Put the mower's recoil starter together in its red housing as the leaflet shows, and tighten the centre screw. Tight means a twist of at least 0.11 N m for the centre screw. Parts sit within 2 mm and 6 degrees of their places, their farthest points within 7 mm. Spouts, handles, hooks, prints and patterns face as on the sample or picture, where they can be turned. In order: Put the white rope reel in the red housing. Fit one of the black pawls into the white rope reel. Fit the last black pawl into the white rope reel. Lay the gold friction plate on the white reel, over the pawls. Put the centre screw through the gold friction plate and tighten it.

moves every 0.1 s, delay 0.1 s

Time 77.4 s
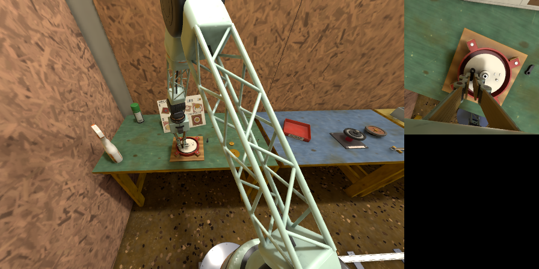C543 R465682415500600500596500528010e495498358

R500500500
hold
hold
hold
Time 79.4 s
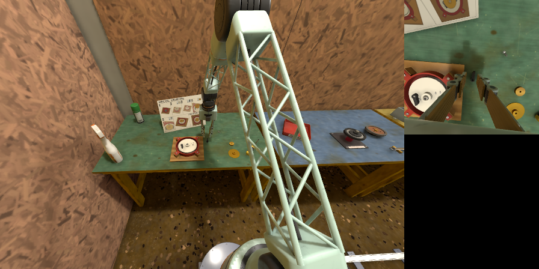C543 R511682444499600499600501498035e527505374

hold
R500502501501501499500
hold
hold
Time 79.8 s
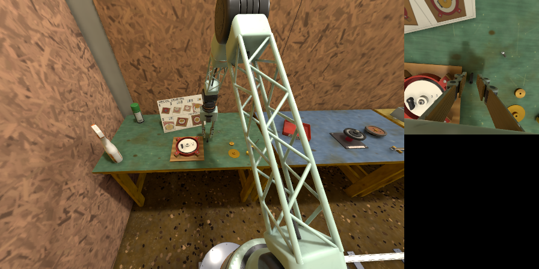C543 R512684445500600500600500497035e526505375

hold
R500502499500500500485
R500505500
R500510500
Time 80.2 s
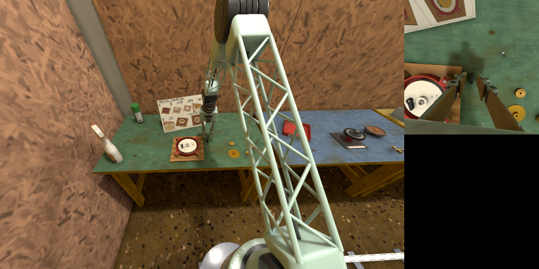C543 R512685445500600500600500497035e526506375

R500512500
R500513500
R500512500
R500509500
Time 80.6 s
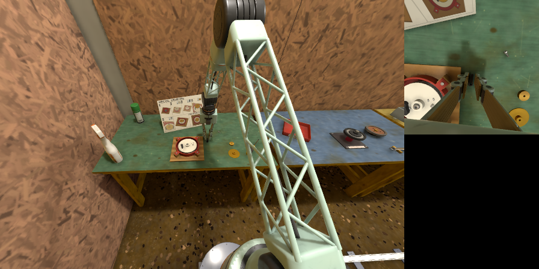C543 R512690445500600500600500497020e526509378

R500505500
hold
R500500500500500500480
hold
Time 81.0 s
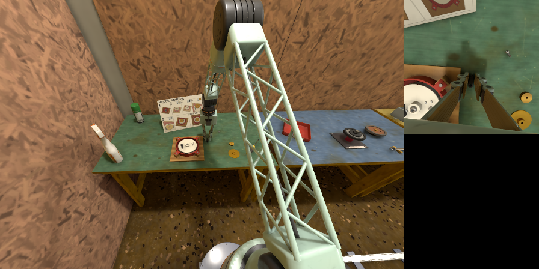C543 R512691445500600500600500497020e526510378

hold
hold
hold
hold
R499495500
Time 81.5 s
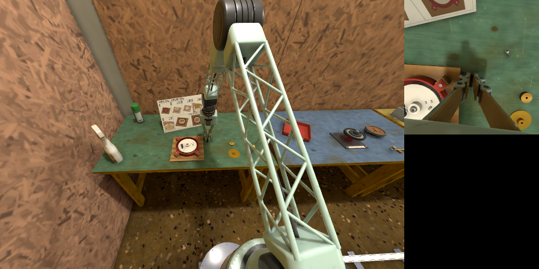C543 R512691445500600500600500497010e526510378

R498489499500499500500
R495479496500498500500
R489472493500496500500
R479469488500493500500
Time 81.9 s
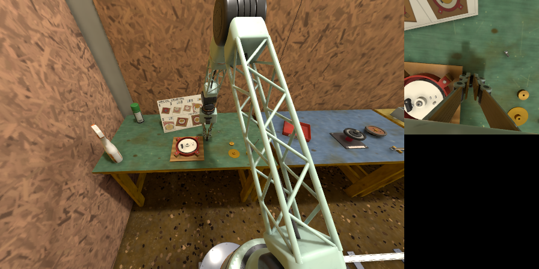C543 R509683443499600501600501500010e525504374

R469472482499490499500
R460482476499487499500
R454491473499486500500
R456500474499486500500
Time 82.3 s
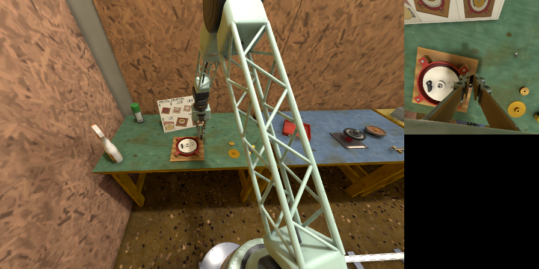C543 R494675434501600501599499517010e515496365

R464505478499488501500
R476507486499492501500
R487506492499496502500
R495504497
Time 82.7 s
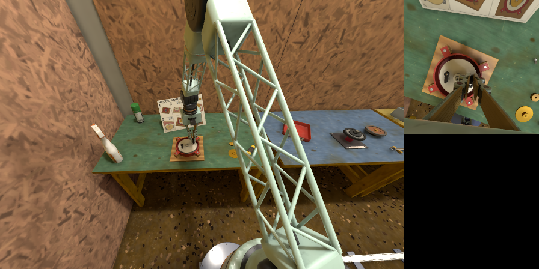C543 R482677428501600501595499530010e507497362

hold
hold
hold
hold
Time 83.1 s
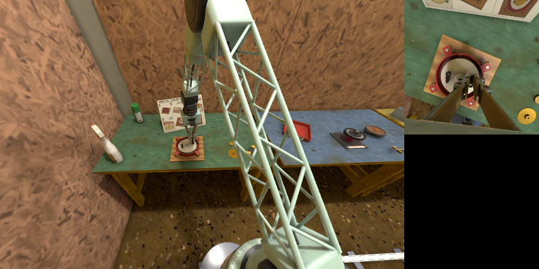C543 R482677427500600500596500530010e508497363

R500501500
R500502500
R500505500
R500507500
R500508501
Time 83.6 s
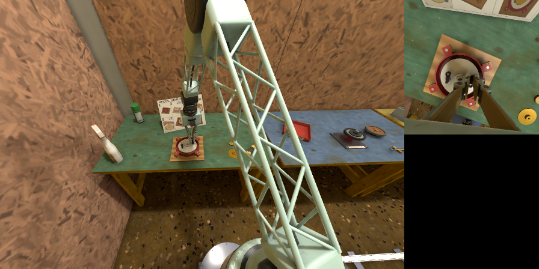C543 R482679427500600500596500530010e507498364

R500507501
R500506500
R500504500
hold
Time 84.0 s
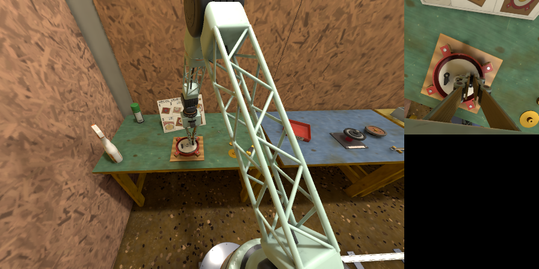C543 R482681428500600500596500530010e507500365

hold
R500501500500499500510
R500500500500499500505
hold
hold
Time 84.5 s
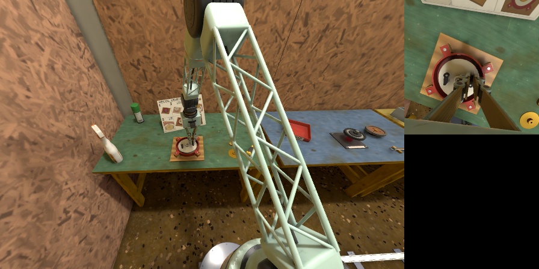C543 R482681428500600500595500531015e507500365

hold
hold
R501496499
R503492499500501500500
R511487497500503500500
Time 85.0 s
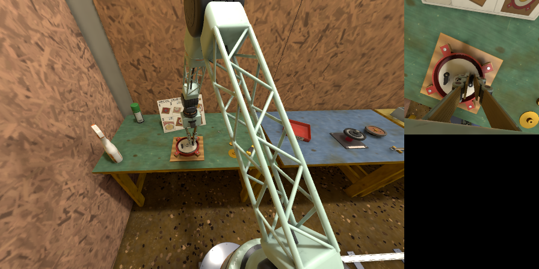C543 R483680427500600500595500530015e507499364

R520485496500504500533
R534486492500506500500
R545491489499508500500
R553496488499510500500
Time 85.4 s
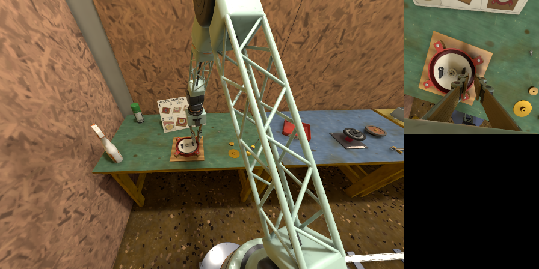C543 R496675424499600501598500522032e516492361

R557499487499510499500
R558500486499510499500
R558500486499511499500
R558500485499511499500
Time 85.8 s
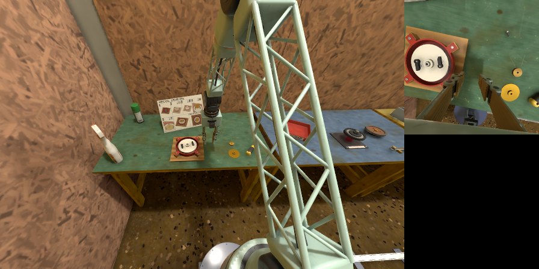C543 R520674419498600501600502507048e532487360

R558500486499511498500
R558500486499511498500
R556502487499510498500
R550507488499509498500
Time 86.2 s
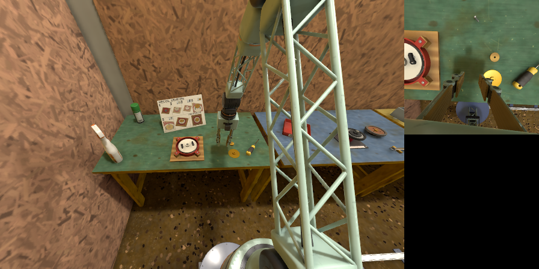C543 R544675413498600500600502491048e548485359

R542511490499508498500
R532516492500506498500
R522517494500504498500
R513514497
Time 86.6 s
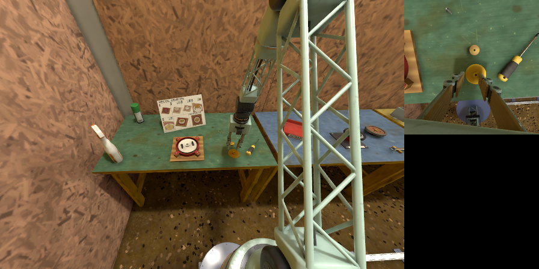C543 R558680409499600501598501481048e557487362

R507509499499501498500
R503505500
hold
hold
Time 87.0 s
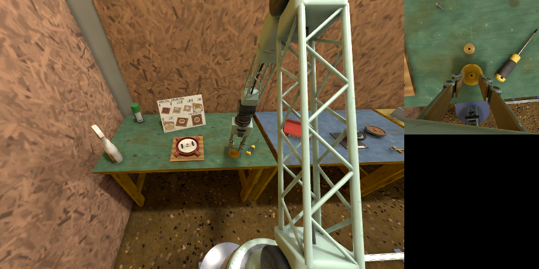C543 R560683409500600500598500480048e558489364

hold
hold
R500503500500500500487
R500506500
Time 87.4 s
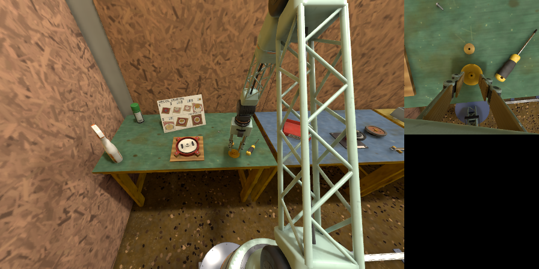C543 R560683409500600500598500480048e558490364

R500510500
R500512500
R500513500
R500512499
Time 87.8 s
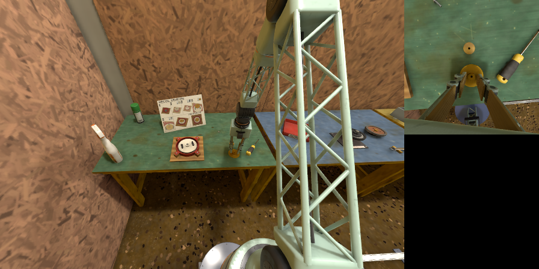C543 R560688409500600500598500480035e558493367

R500508499
R500504500
R500502501
hold
